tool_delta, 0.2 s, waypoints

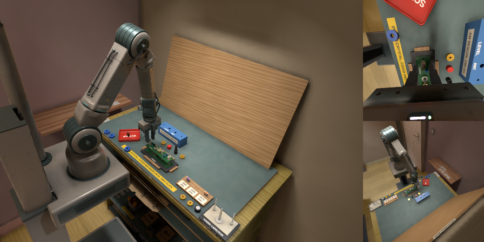R -112 786 993, 1 100 0, 72 -1 70, 26. Base. Camera 1700, 4 56 83, 100 -7 0

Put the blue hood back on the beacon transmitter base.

R500514480500500500500 B500500500
